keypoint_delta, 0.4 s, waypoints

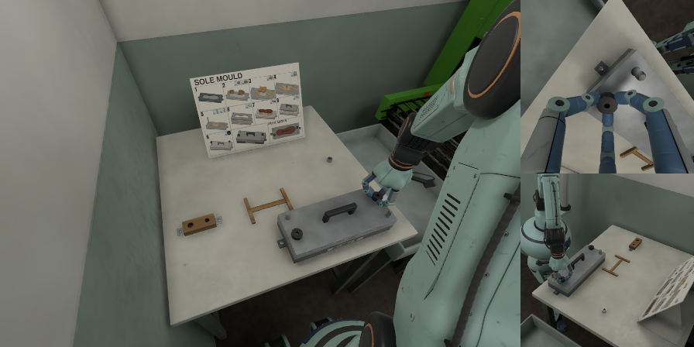R 361 590 409, 0 100 1, -84 1 -55, 24, tips 0 -20 146, 17 10 145, -17 11 145. Base. Head -19 50. Camera 1526, 0 76 65, 100 0 0

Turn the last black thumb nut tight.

R500499499490501467510500533t500523487i474485482m525483482 B500500500
